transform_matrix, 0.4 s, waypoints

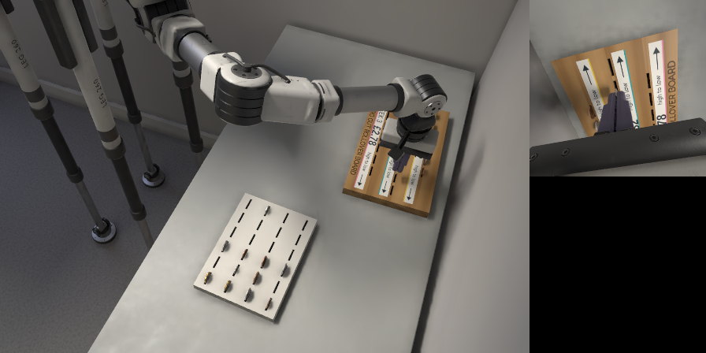R 811 69 69, -1 0 -100, -98 -18 1, 1. Base. Camera 897 -682 978, -30 51 -81, 86 51 0
matrix: 0.178 -0.984 -0.007 0.811 -0.984 -0.178 0.003 0.069 -0.004 0.006 -1.000 0.069; gripper: 0.001
base: 0.000 0.000 0.000

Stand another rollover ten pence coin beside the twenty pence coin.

matrix: 0.178 -0.984 -0.002 0.813 -0.984 -0.178 0.003 0.070 -0.004 0.002 -1.000 0.064; gripper: 0.000
